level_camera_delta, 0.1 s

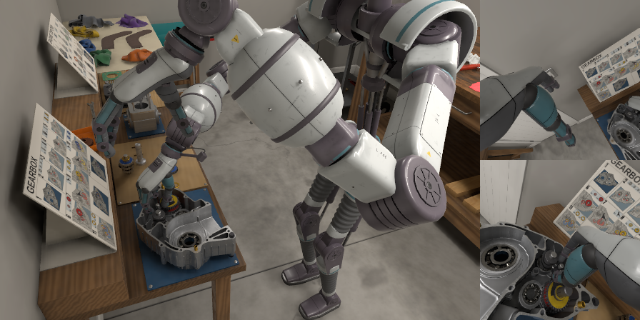R -231 796 787, -2 100 -3, -79 -4 -62, 13, tips 21 35 153, 23 82 154, 9 54 86. L -156 374 548, 0 100 0, 94 0 35, 119, tips 22 14 152, 30 -130 154, 6 -130 154. Base. Camera 895, 2 61 79, 100 -3 0

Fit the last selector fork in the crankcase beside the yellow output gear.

R500489500500500500499t500501500i500500501m500500503 L500500500 B500500500
